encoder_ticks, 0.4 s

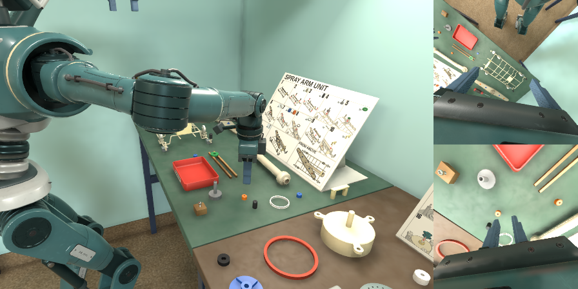R joints 90 88 -103 97 -92 76 -113, 375 -508 62, 1 0 -100, 84 54 0, 26. L joints 141 3 -93 66 -42 110 -109, 351 -27 493, 0 2 -100, -1 100 2, 110. Torso joints 391. Base. Camera -179 -884 466, 68 60 -42, 66 -75 0
3070,3044,870,3155,1000,2914,763,26,3655,2086,994,2799,1573,3303,807,110,391,0,0,2048

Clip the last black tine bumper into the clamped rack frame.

3044,3102,871,3106,1009,2890,655,26,3655,2086,994,2799,1573,3303,807,110,391,0,0,2048
